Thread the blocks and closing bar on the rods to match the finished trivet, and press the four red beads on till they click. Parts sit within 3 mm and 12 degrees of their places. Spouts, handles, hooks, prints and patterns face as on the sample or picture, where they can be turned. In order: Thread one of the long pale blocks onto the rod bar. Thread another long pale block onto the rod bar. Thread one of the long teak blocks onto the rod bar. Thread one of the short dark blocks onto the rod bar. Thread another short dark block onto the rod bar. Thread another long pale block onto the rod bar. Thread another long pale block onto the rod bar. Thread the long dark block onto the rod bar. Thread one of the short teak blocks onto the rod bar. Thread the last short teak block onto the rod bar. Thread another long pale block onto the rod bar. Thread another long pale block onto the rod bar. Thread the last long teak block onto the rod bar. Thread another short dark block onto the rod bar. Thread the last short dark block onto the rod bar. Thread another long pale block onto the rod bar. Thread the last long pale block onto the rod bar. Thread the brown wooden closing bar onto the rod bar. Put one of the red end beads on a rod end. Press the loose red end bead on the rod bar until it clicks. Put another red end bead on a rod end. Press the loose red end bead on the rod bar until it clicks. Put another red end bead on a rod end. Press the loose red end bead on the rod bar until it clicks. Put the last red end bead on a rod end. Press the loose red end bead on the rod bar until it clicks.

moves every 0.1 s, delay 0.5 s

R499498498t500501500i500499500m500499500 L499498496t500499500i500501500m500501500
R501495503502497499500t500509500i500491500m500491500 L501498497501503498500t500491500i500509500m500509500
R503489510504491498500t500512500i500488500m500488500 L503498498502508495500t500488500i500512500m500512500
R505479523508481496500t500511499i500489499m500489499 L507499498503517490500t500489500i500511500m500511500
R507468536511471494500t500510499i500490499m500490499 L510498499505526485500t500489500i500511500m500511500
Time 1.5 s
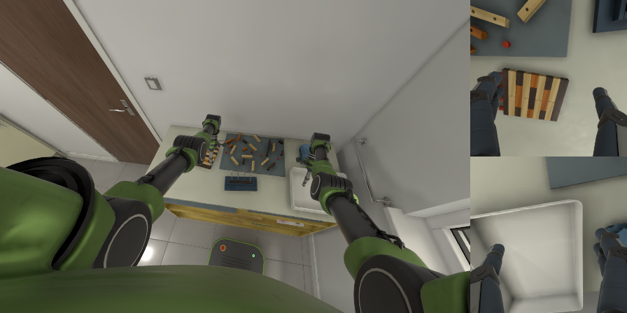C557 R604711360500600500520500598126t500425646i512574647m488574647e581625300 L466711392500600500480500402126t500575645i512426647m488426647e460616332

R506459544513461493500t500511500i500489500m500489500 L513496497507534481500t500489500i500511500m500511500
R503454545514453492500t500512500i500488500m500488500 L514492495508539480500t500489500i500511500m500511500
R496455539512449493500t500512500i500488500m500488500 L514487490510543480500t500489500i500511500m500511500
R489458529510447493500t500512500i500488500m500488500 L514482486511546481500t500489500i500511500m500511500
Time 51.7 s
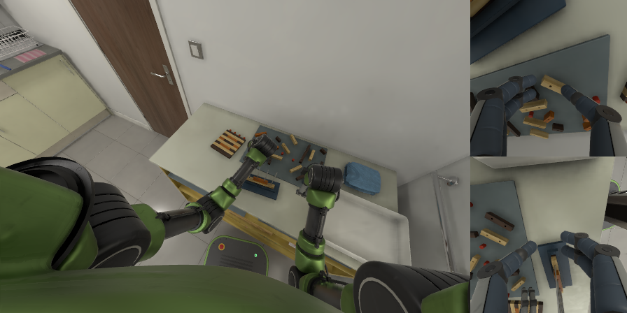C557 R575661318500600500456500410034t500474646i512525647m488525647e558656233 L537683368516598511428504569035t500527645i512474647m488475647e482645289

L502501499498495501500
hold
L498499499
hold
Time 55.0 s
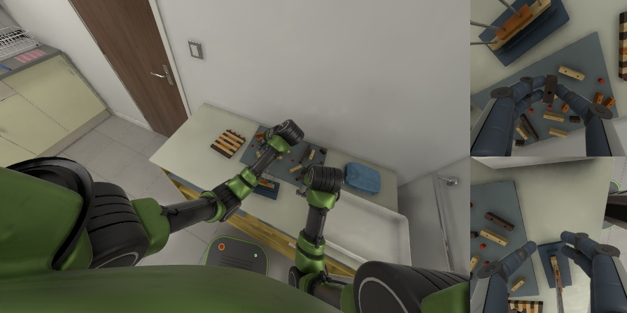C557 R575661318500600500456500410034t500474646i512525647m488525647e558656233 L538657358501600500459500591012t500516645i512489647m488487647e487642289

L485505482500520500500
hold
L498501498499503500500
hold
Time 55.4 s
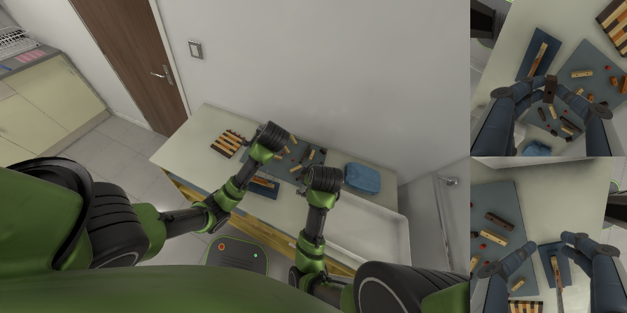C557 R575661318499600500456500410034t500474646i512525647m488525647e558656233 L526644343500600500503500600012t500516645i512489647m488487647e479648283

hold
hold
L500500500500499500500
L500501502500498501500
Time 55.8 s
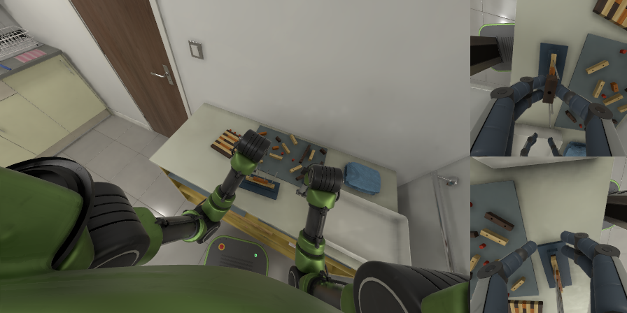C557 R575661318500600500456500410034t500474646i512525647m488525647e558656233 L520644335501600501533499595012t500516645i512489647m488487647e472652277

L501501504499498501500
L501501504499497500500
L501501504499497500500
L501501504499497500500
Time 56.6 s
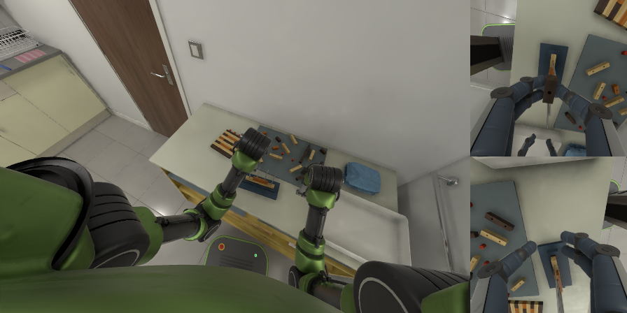C557 R575661318500600500456500410034t500474646i512525647m488525647e558656233 L520645337500600498530502595012t500516645i512489647m488487647e472651278

L500503499
L499503499i500504499m500504498
L499504499
L499504499
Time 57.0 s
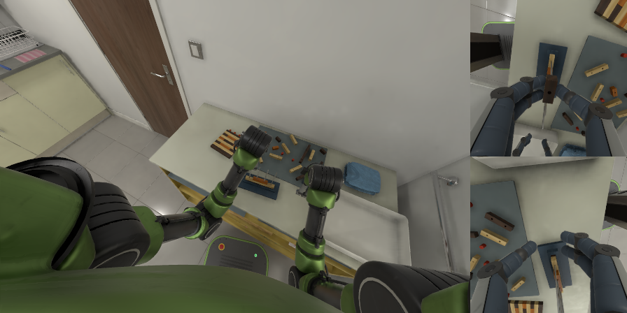C557 R575661318500600500456500410034t500474646i512525647m488525647e558656233 L521646338500600497527503596012t500516645i512489647m488487647e473650280

L499505499
L499499499
hold
hold
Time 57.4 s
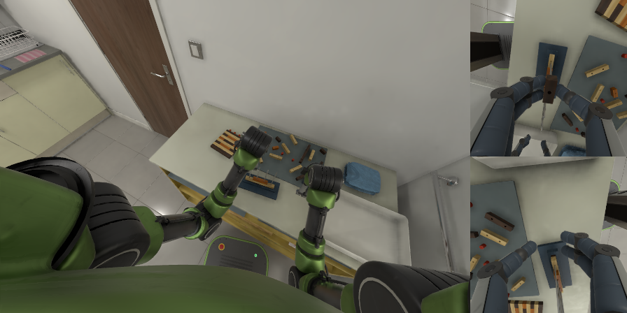C557 R575661318500600500456500410034t500474646i512525647m488525647e558656233 L521647338500600497527503596011t500516645i512488647m488487646e473651279

hold
hold
hold
L499498499
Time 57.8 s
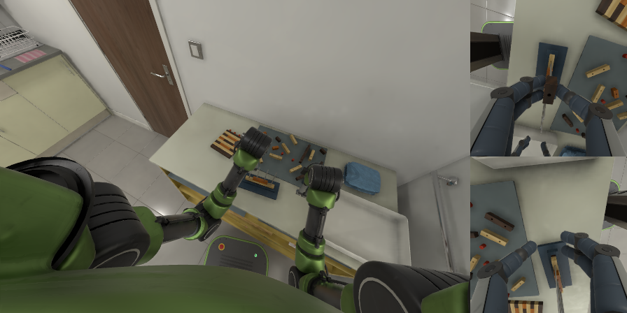C557 R575661318500600500456500410034t500474646i512525647m488525647e558656233 L521647338500600497527503596012t500516645i512488647m488487646e473651279

L500496500499500499500
L506495502498500492500
L512495504496501485500
L511496503497501486500
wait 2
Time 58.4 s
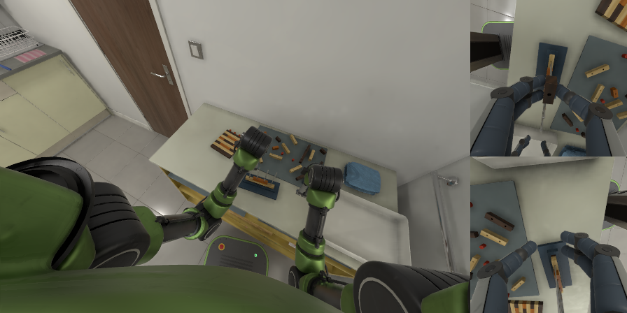C557 R575661318500600500456500410034t500474646i512525647m488525647e558656233 L521646338500600497527503596012t500516645i512488647m488487646e473651280

hold
hold
L498500499
L496501498
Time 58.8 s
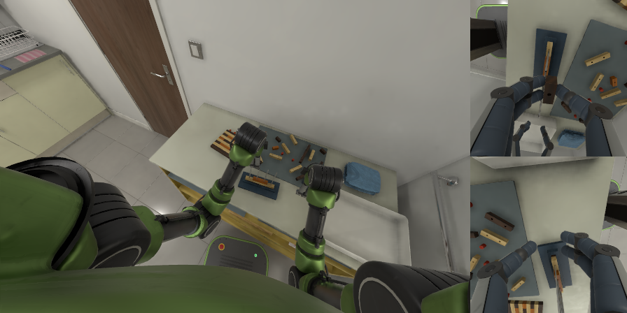C557 R575661318500600500456500410034t500474646i512525647m488525647e558656233 L525645340513599493529503596012t500516645i512488647m488487646e472651281

L494501498
L493501497
L494501497
L494501497500501499500
L494501498
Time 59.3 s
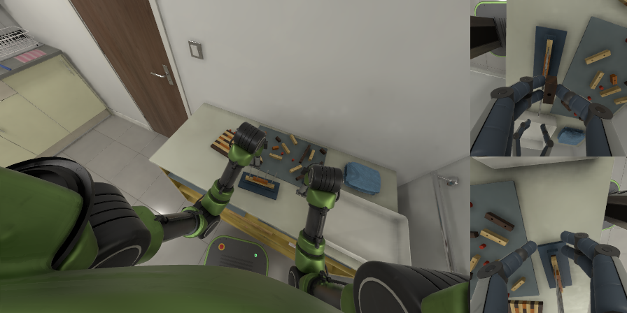C557 R575661318500600500456500410034t500474646i512525647m488525647e558656233 L524645340514599493529502596012t500516645i512488647m488487646e471651280

L494500498
L495501498
L497502498t500496499i500506498m500503499
L499503499
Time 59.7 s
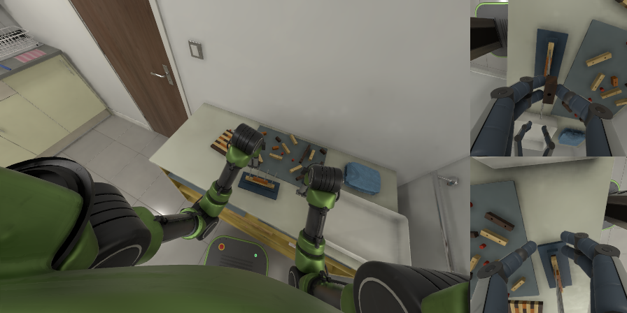C557 R575661318500600500456500410034t500474646i512525647m488525647e558656233 L523646339515599493529502596012t500516645i512488647m488487646e470651279

L500503499
L500503499
L499504499
L499505499
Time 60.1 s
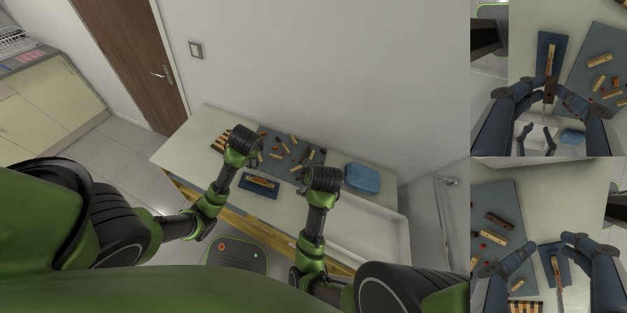C557 R575661318500600500456500410034t500474646i512525647m488525647e558656233 L521647338515599493529502596012t500516645i512488647m488487646e468652278

L499499499
hold
hold
hold
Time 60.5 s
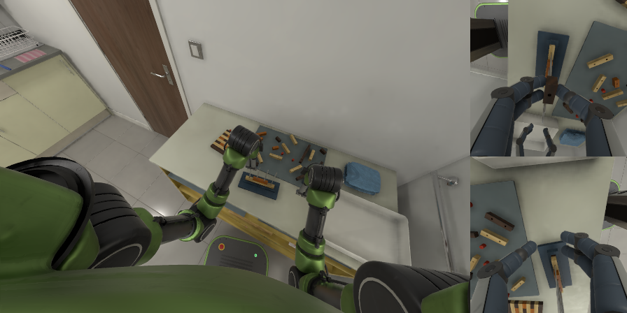C557 R575661318500600500456500410034t500474646i512525647m488525647e558656233 L521648339515599493529502596012t500517645i512489647m488487646e468652278

hold
hold
L500497499
L500496499500500499500
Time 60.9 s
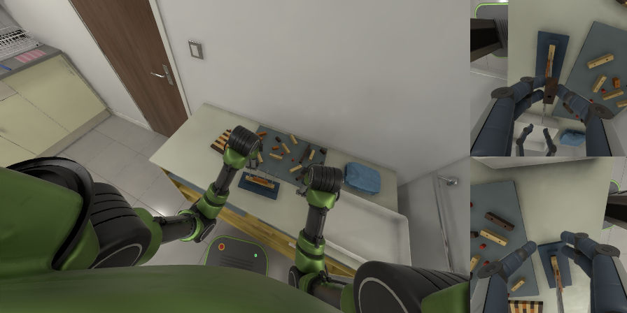C557 R575661318500600500456500410034t500474646i512525647m488525647e558656233 L521647338515599493529502596012t500517645i512489647m488487646e468652278

L505494498498498492500
L509495496497497485500
L508496496497497486500
hold
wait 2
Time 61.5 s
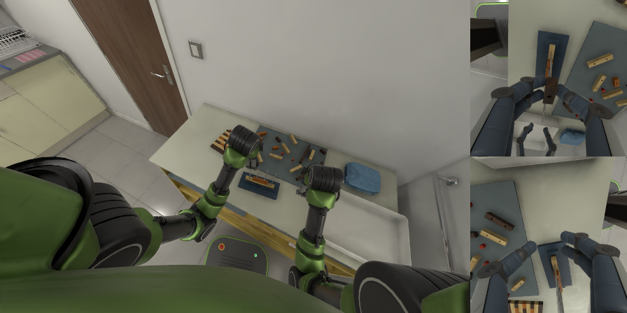C557 R575661318500600500456500410034t500474646i512525647m488525647e558656233 L522646338518598493529502596012t500517645i512489647m488487646e468652278

hold
L499500500
L497501500
L495501500499501500500
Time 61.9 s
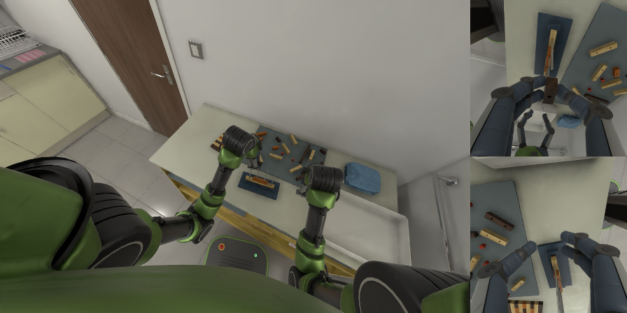C557 R575661318500600500456500410034t500474646i512525647m488525647e558656233 L524645338530595491527501596012t500517645i512489647m488487646e466653277

L494501500
L494501500
L494501500
L494501500499501500500
L494501500
L495501500
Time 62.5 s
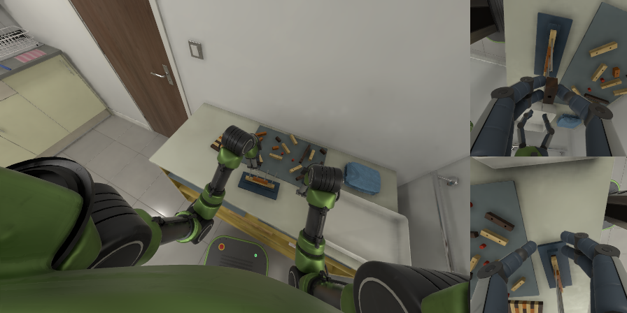C557 R575661318500600500456500410034t500474646i512525647m488525647e558656233 L523646338530595490527502596012t500517645i512489647m488487646e465653277

L497502500
L499502499
L500503499
L500503499
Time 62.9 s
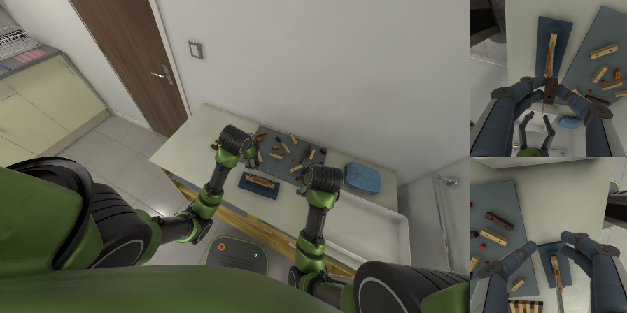C557 R575661318500600500456500410034t500474646i512525647m488525647e558656233 L521646338529595489528503596012t500517645i512489647m488487646e464653277

L499504499
L499505499
L499499499
hold
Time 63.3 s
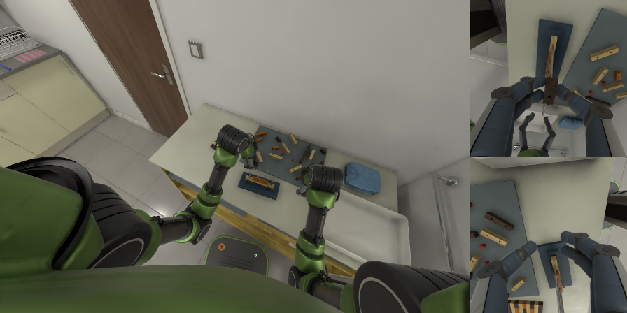C557 R575661318500600500456500410034t500474646i512525647m488525647e558656233 L521647338529595488528503596012t500517645i512489647m488487646e464653276

Li500502499m500502500
Lt500497499
Lm500503500
hold
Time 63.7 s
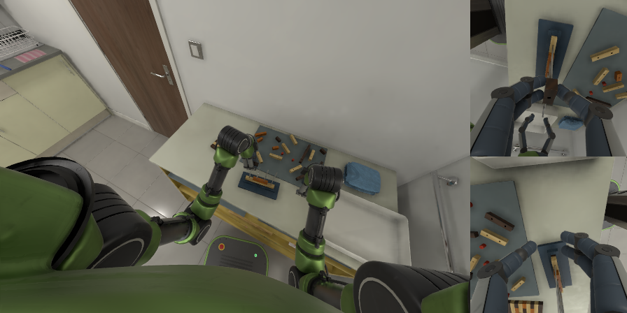C557 R575661318500600500456500410034t500474646i512525647m488525647e558656233 L521649338529595488528503596011t500516645i512489647m488487646e463654276

Lt500498500m500504499
L500502499
L499504499500500498500
L498504499498499486500i500501500m500505498
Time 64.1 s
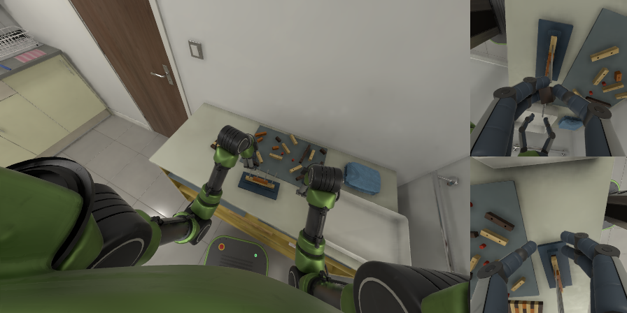C557 R575661318500600500456500410034t500474646i512525647m488525647e558656233 L521648338529595488528503596007t500514644i512493645m488487647e464653276

L497502500496497472500
L497500500494495461500
L497498499494493457500
L497497499495494468500
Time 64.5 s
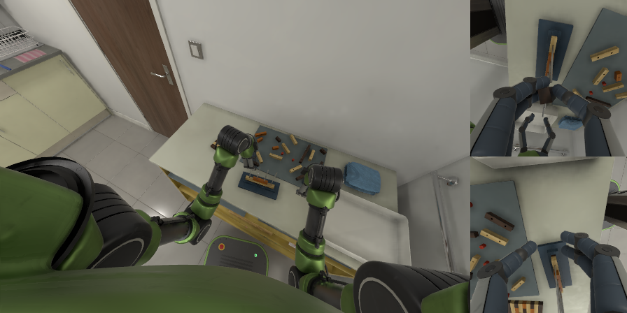C557 R575661318500600500456500410034t500474646i512525647m488525647e558656233 L521648338529595488528503596007t500514645i512493645m488487647e463654276

hold
hold
L501500500500500499500
hold
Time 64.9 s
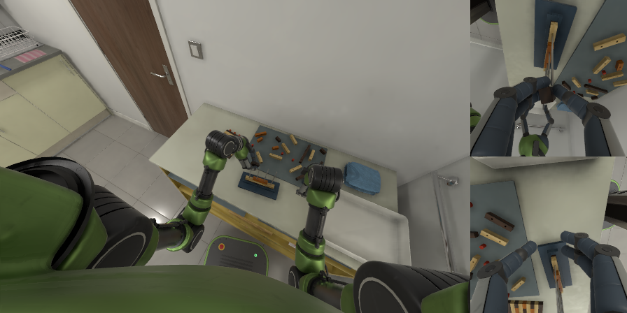C557 R575661318500600500456500410034t500474646i512525647m488525647e558656233 L521649339559579486525499597006t500514645i512494645m488487647e453656264

hold
hold
hold
hold
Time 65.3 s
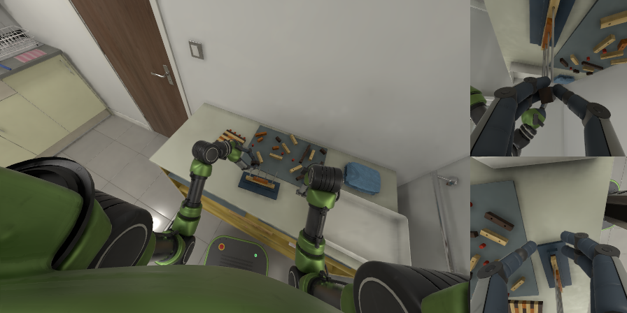C557 R575661318500600500456500410034t500474646i512525647m488525647e558656233 L521648339575564486521497598006t500514645i512494645m488487647e451656259

L500500498
hold
hold
hold
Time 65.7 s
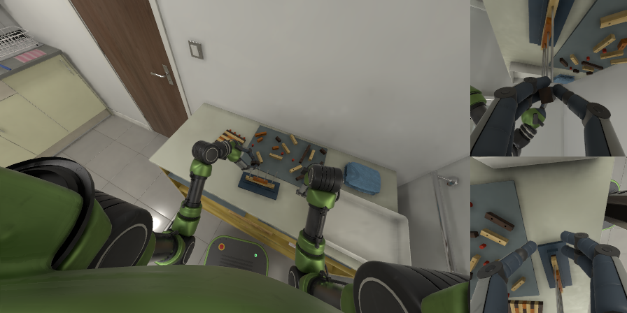C557 R575661318500600500456500410034t500474646i512525647m488525647e558656233 L521648339576564486521497598006t500514645i512494645m488487647e451656259

L500499499501500500500
L500500500503500500500
L500500500505500500500
L499500500505500500500
L499500500505500500500
L499500500505500499500
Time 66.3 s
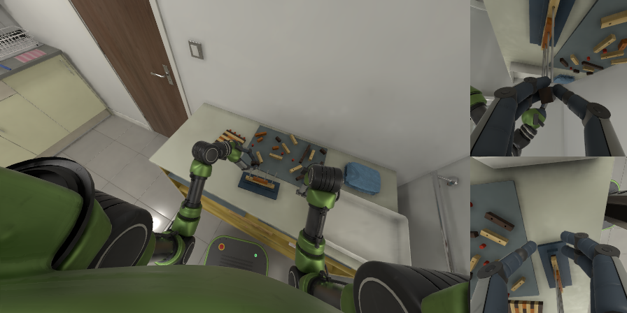C557 R575661318500600500456500410034t500474646i512525647m488525647e558656233 L521648339575564486521497598006t500514645i512494645m488487647e451656258

L499500501506500499500
L499500501506500499500
L499500501506500500500
L499500500505500499500
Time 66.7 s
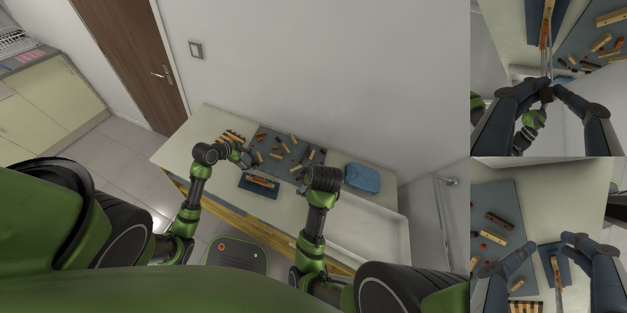C557 R575661318500600500456500410034t500474646i512525647m488525647e558656233 L521648339575565490521491597006t500514645i512494645m488487647e450656257

L499500500505500499500
L499500500505499499500
L499500500506499499500
L499500500506500499500
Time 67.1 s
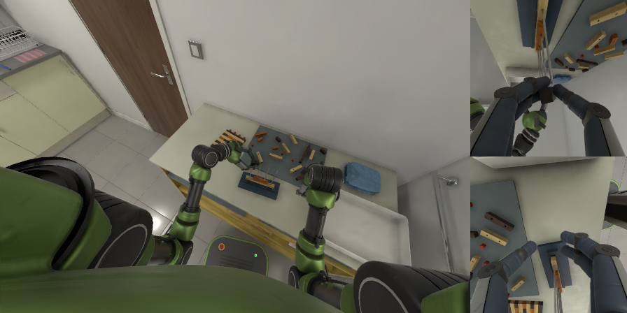C557 R575661318500600500456500410034t500474646i512525647m488525647e558656233 L521649340576565495521484597006t500514645i512494645m488487647e449656254

L499500500505500499500
L499501501
L499502500
L499503500i500503499
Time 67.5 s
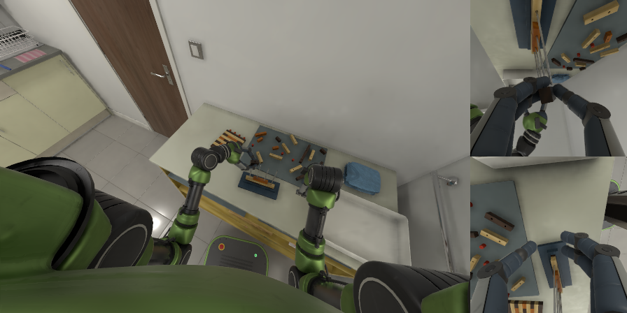C557 R575661318500600500456500410034t500474646i512525647m488525647e558656233 L520649340576564499520478595007t500514645i512493646m488487647e448656252

L500499499
hold
hold
hold
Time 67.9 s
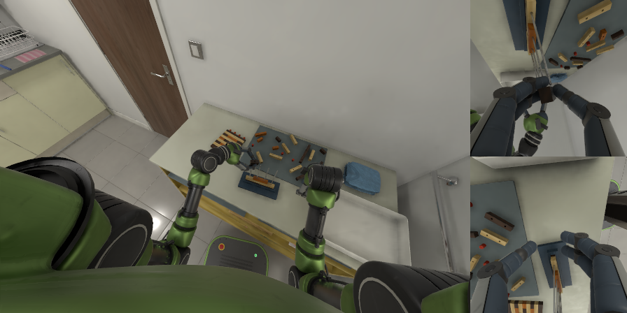C557 R575661318500600500456500410034t500474646i512525647m488525647e558656233 L520649341577564502520473594007t500514645i512492646m488487647e448656250

hold
hold
L500498500
L500497499500501500500
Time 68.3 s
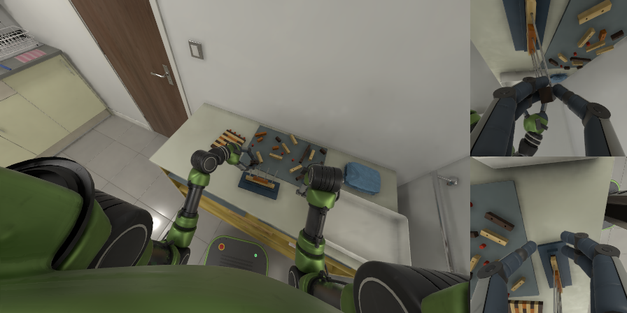C557 R575661318500600500456500410034t500474646i512525647m488525647e558656233 L520649341577564502520474594007t500514645i512492646m488487647e448656250

L499496496500506499500
L498495494501510498500i500505498m500504499
L498496494
L499498496501505499500i500502499
hold
Lt500497499i500499501m500505498
hold
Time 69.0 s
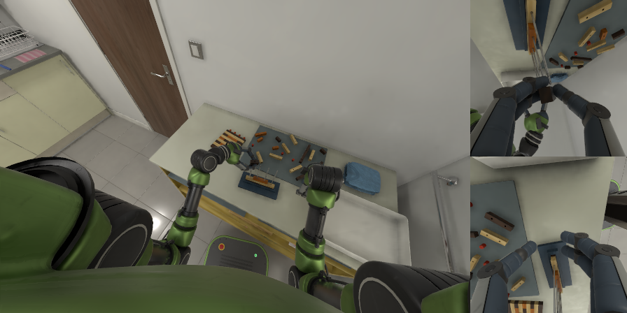C557 R575661318500600500456500410034t500474646i512525647m488525647e558656233 L520648340577563499523473594007t500514645i512493646m488487647e449656251

L500498498
L499491497500500501500
L499483496500501503500
L503479503501503507500
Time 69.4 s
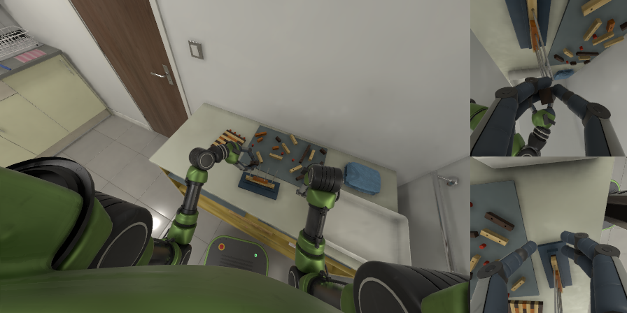C557 R575661318500600500456500410034t500474646i512525647m488525647e558656233 L520648339578563495529472592005t500514645i512496645m488487647e449656252

L510482512502504511500
L520494526503505515500
L528508535503506518500
L532523535503505520500
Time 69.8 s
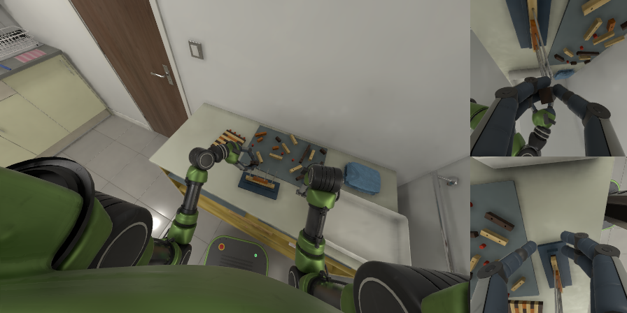C557 R575661318500600500456500410034t500474646i512525647m488525647e558656233 L520646338577563495529472592006t500514645i512494646m488488647e449656253

L533534530503503520500
L531542521503501519500
L530546516502500518500
L530548512502499517500
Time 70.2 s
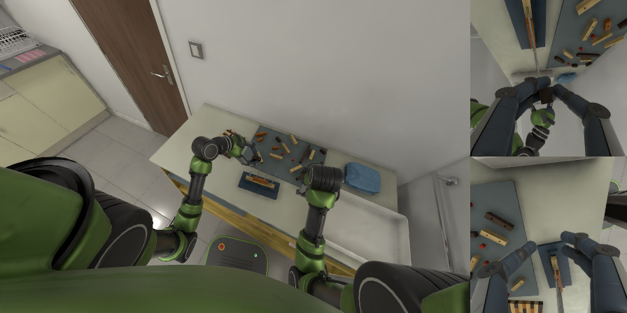C557 R575661318500600500456500410034t500474646i512525647m488525647e558656233 L524642344567573492537475589006t500514645i512494646m488488647e456655270

L531549510502499516500
L532549509502500516500
L533549509502502516500
L532547509501503515500
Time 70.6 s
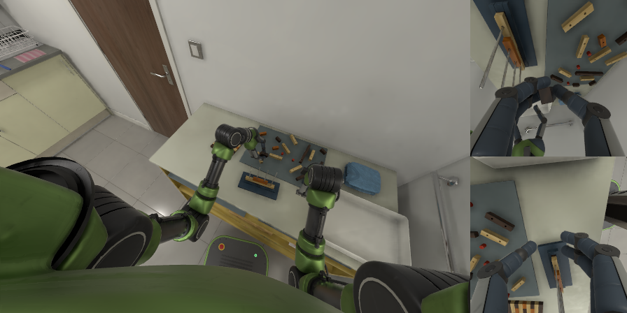C557 R575661318500600500456500410034t500474646i512525647m488525647e558656232 L535655355547588492546483587006t500514645i512494646m488488647e464652280

L529543508501504514500
L519536505501504510500
L509527502
L502516500
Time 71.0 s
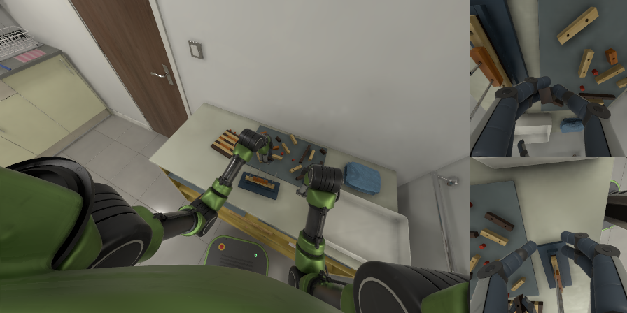C557 R575661318500600500456500410034t500474646i512525647m488525647e558656233 L546673359528596493548492587006t500514645i512494646m488488647e473649284

hold
L499501499
hold
hold
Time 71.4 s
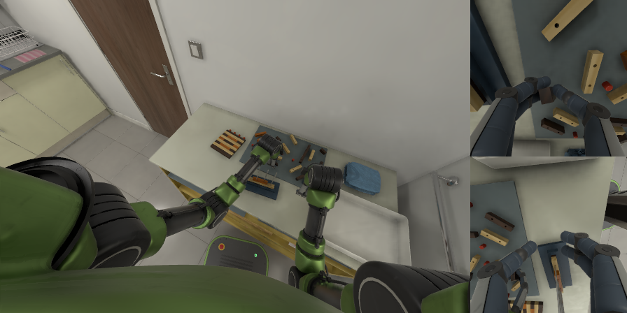C557 R574661318500600500456500410034t500474646i512525647m488525647e558656232 L554688362512599492553500585006t500514645i512494646m488488647e480645289

hold
hold
hold
hold
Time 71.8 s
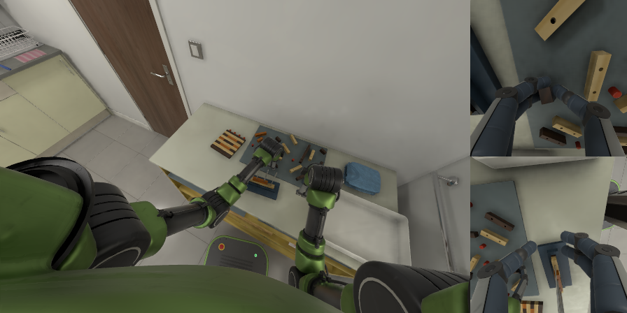C557 R575661318500600500456500410034t500474646i512525647m488525647e558656233 L555691362512599493554500584006t500514645i512494646m488488647e480646288

L499498500
hold
hold
L499499499
hold
Li500498500
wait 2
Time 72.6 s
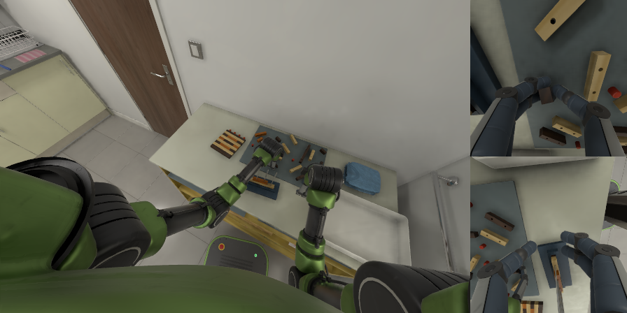C557 R575661318500600500456500410034t500474646i512525647m488525647e558656233 L555691362512599493554500584006t500514645i512494646m488488647e480646289

Li500498500
hold
Li500498500
hold
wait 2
